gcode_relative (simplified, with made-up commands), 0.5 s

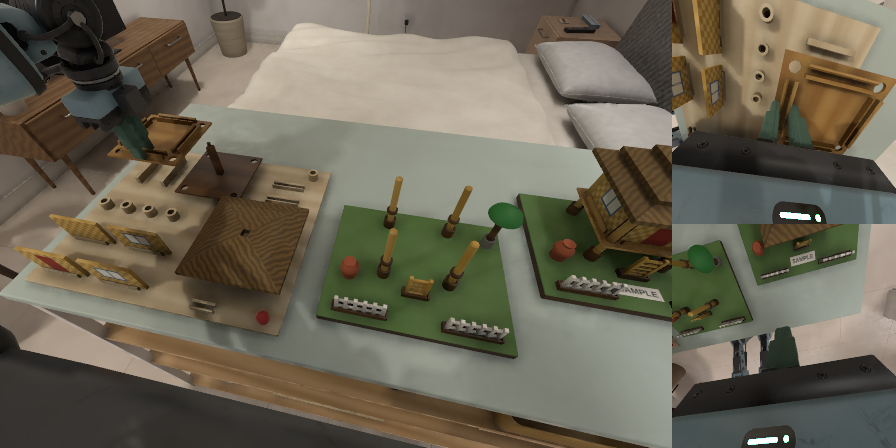R 421 -351 279, 0 -1 -100, -1 -100 1, 0. L 559 450 132, 0 1 -100, 100 0 0, 14. Base. Head 12 51. Camera 197 15 460, 61 13 -78, 20 -98 0

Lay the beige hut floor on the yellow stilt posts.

T1 G91 G1 X0.0 Y0.0 Z0.0 A0.0 B0.0 C0.0 S0.1
T2 G91 G1 X-20.2 Y-109.9 Z21.2 A0.0 B0.0 C0.0 S0.0
